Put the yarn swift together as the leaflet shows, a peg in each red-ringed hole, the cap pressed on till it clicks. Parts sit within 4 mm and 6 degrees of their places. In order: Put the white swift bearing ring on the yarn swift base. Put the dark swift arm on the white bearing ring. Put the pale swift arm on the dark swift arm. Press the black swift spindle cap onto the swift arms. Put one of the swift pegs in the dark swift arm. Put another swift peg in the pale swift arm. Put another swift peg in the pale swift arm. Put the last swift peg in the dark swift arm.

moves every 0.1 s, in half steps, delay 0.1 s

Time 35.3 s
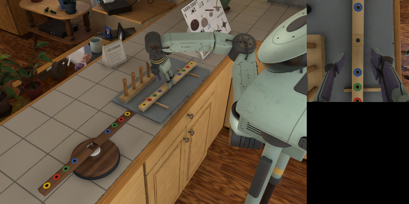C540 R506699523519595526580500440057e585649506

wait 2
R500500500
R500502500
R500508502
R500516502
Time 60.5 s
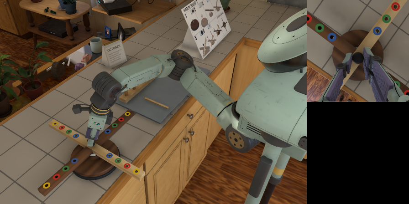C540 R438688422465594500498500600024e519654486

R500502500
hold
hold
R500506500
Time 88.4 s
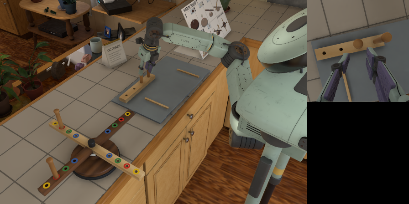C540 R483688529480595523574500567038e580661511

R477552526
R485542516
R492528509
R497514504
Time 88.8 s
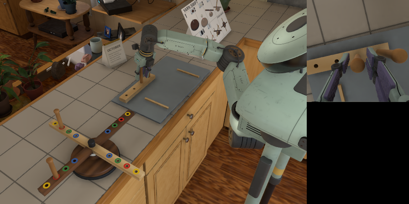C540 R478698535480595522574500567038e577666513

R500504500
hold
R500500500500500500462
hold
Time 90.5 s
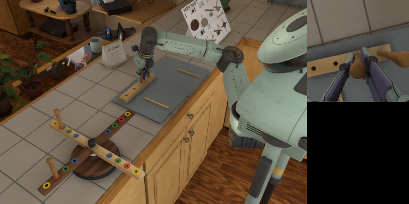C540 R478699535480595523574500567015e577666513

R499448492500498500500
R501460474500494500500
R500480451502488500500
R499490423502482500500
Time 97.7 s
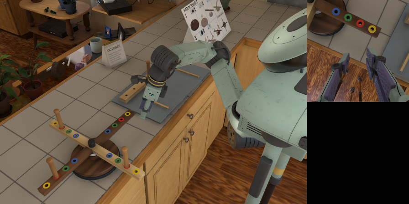C540 R486681453469595506520501598038e562658509

R513500614502530500500e577492501
R512500618500530500500e562506503
R512502616500530500500e548512502
R512502616502530500500e542512501
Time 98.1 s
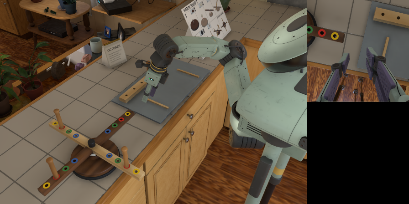C540 R488681477471595512540501592038e578658511

R512500616502530500500e535510500
R512500616502530500500
R512502618502530500500
R512502616502528500500
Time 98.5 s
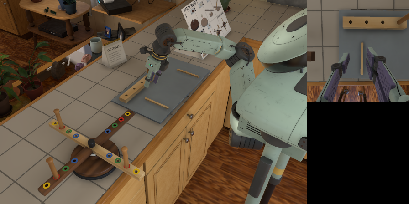C540 R491681502474595518559501581038e586661511

R513500614502528500500
R511500610502528500500
R507502599502526500500
R501508577502520500500
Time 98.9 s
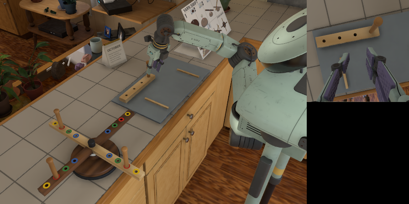C540 R494682526479595523574501567038e589661511

R495516552502512500500
R493514527
R494510511
R496504501
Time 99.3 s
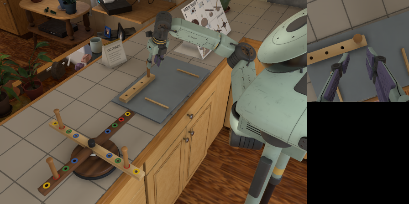C540 R494684538481595525581500559038e587662511

hold
hold
hold
R495506505
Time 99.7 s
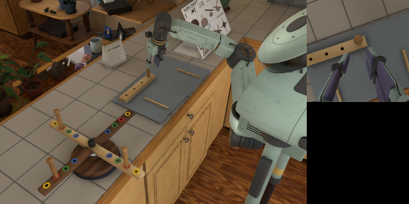C540 R493685538481595526581500559038e587662511

R489514514
R481532525
R476546534
R474554534
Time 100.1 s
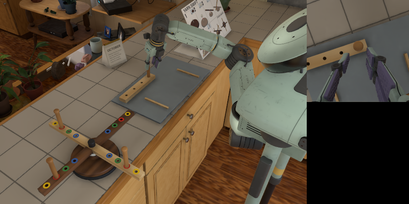C540 R490689542481595525580500559038e585664512

R479552529
R487542518
R492528509
R497514504
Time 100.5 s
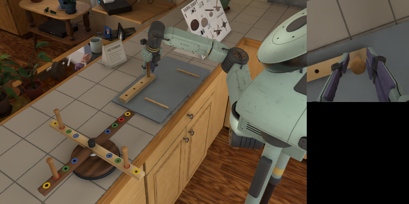C540 R487699547481595525580500559038e582669513

Re500508502
hold
R500498500500500500462
hold
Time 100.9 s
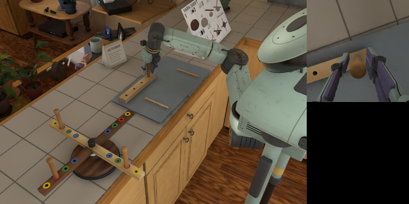C540 R486700548481595526580500559038e582670514

hold
hold
hold
hold
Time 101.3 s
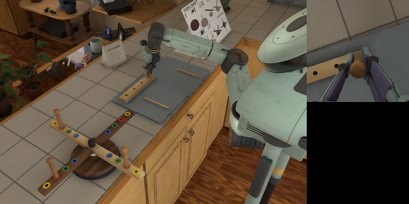C540 R486700548481595526580500559016e582670514

hold
hold
hold
hold
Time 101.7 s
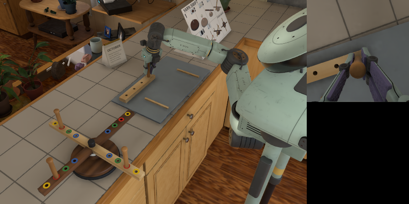C540 R486700548481595526581500559015e582670514

hold
hold
R500486500
R498468500
R498452498
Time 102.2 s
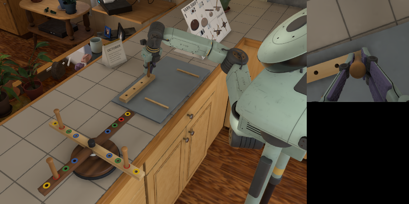C540 R486698548481595526581500559014e582670514

R499448492500498500500
R498458477500494500500
R491478458500492500500
R486488431500486500500
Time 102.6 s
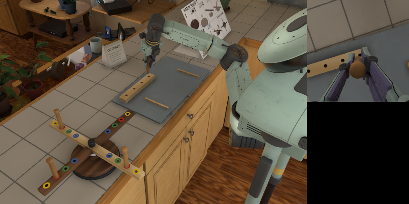C540 R486689544480595525579500561014e580665513

R481490409500480500500
R479488397500478500500
R478488393500478500500e486498500
R478488393498478500500
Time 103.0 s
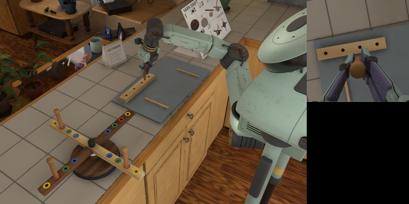C540 R482687525477594523570500572014e580663512

R478488393498478500500
R480486395498478500500
R480486393498478500500
R478486395498478500500
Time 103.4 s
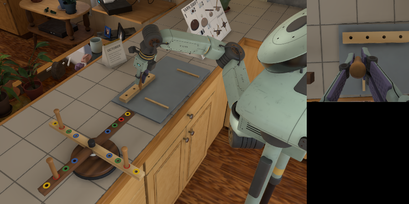C540 R478684503473594519558500582014e576661512

R478484393500476500500
R480484395500478500500
R478484393498478500500e447484489
R477484397498478500500e444486486
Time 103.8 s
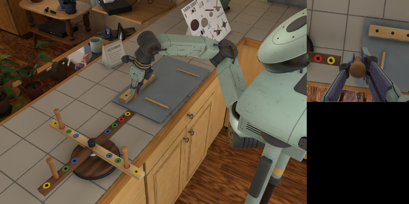C540 R473681480471594515544499590014e567657510

R479486399498478500500e444482482
R482486407500480500500e449482481
R483490422500484500500
R482502450498488500500
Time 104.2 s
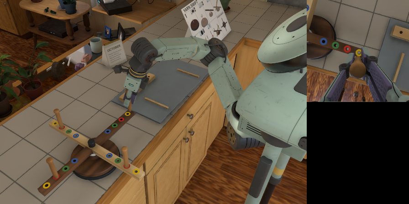C540 R469677460469595510530500595014e556653506

R480510474
R485512491498496502500
R490510498500498502500
hold
